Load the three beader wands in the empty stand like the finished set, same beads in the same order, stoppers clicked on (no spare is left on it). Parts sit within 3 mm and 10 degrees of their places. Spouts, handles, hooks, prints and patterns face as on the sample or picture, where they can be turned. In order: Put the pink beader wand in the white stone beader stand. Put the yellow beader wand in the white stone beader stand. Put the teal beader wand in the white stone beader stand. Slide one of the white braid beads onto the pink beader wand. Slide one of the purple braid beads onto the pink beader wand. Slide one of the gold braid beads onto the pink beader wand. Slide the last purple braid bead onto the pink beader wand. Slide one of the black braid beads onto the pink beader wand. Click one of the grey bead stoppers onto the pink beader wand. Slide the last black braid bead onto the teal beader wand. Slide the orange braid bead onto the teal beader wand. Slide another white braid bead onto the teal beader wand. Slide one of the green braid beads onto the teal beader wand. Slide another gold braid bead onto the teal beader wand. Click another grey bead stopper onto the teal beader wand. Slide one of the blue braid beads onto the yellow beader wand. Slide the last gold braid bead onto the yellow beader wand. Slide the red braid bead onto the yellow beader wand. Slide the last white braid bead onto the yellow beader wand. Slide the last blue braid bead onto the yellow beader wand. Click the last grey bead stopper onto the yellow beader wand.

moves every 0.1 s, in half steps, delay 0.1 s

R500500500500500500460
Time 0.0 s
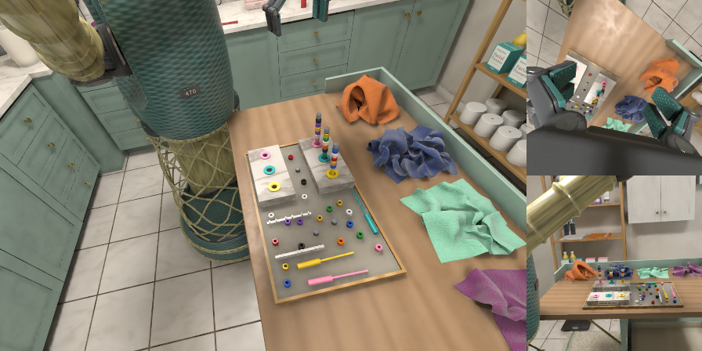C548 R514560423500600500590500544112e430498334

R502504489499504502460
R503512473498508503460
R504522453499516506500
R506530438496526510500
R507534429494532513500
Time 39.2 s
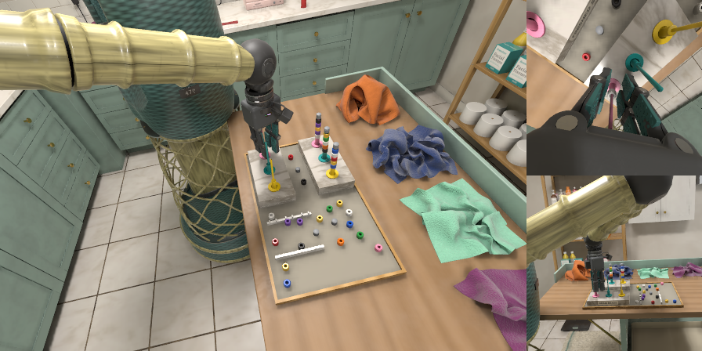C548 R489619383500600500419501442021e402514313

R499450502498500499500
R500426500495500497500
R500412496492502495500
R510410476492502495500e463454517
R518422452490502496500e463470510
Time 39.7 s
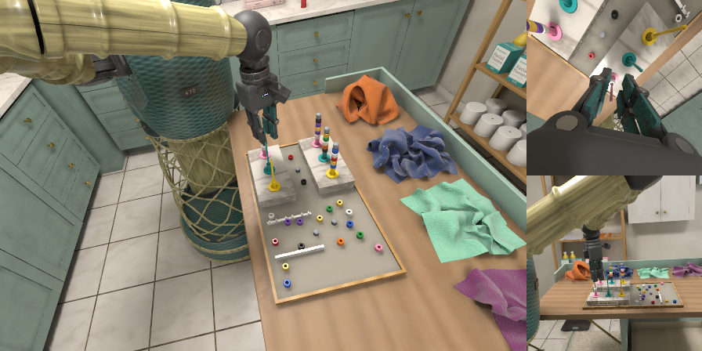C548 R489604382503600497418501442021e396504316

R527452427489504495500e470486502
R535480411490504494500
R539502404490502494500
R537516403490502494500
R536526405490504494500
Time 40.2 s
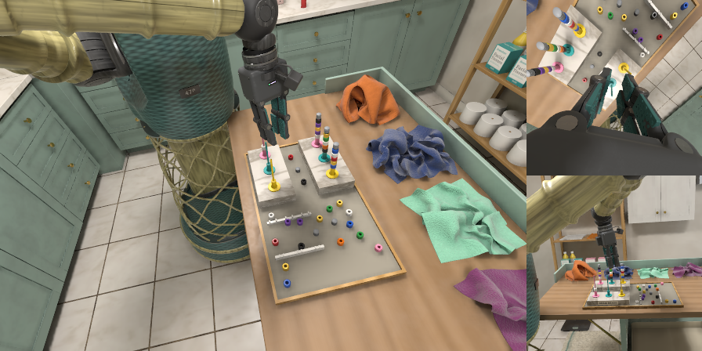C548 R497592363508599488417500444021e389501316

R535534406488504493500
R535542411488502493500e505532484
R533550414488502493500e509538482
R528566425488504493500
R522578443490504494500
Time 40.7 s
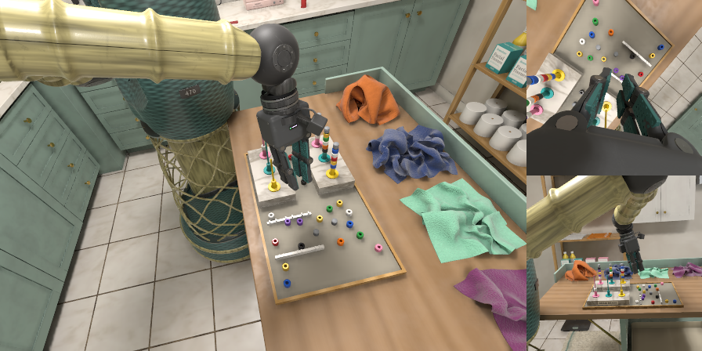C548 R506602338513597478415500447021e389509312

R512582470490502494500
R505578492493500493500
R500558500494500494500
R499536502
R502518501
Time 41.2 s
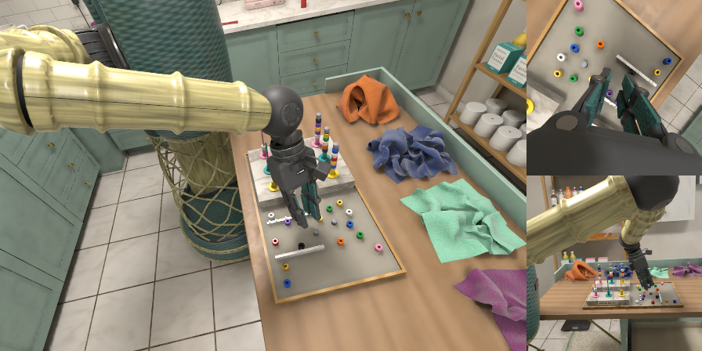C548 R509621330518594471414501448021e394517309

R502506501
hold
hold
R500516500
R500534500
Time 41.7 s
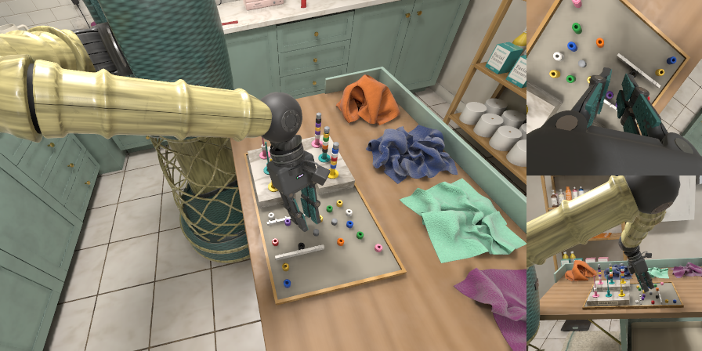C548 R509624330519594471414501448021e395518309

R500536500
R500526500
hold
R499502502
R499500502500500500479
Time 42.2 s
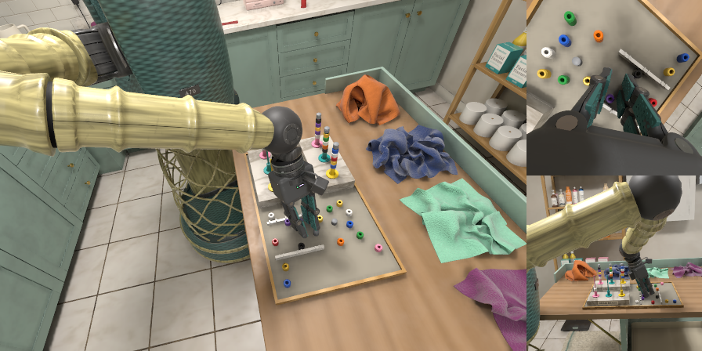C548 R509631330518594471414501448021e397522308

hold
hold
hold
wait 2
R500474500500498500500
R500446504501494503500e481476504
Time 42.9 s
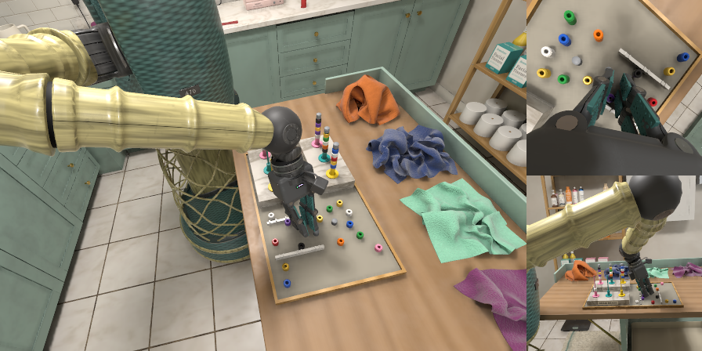C548 R509631330518594471414501448014e397522308

R496418514501486503500
R491406525502480501500
R485406543502476501500
R478416562502474501500
R475430577502474501500
